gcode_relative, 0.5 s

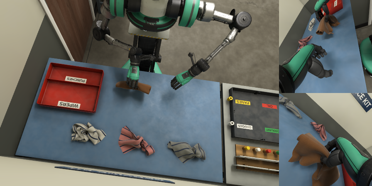R 410 -42 931, 33 2 -94, 94 4 33, 16, tips 17 32 124, 21 62 125, 4 64 127, -13 58 122, -28 58 109. L 347 242 937, 1 0 -100, -50 87 0, 60, tips 15 -9 125, 21 -84 126, 4 -84 126, -13 -85 122, -28 -87 109. Base. Camera 909 -25 2083, -36 2 -93, -13 99 7

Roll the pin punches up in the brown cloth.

T1 G91 G1 X18.8 Y-65.5 Z17.7 A0.5 B-10.2 C2.1 S0.9
T1 M100 (ring) -0.5 -1.3 0.6
T2 G91 G1 X0.0 Y0.0 Z0.0 A0.0 B0.0 C0.0 S59.7
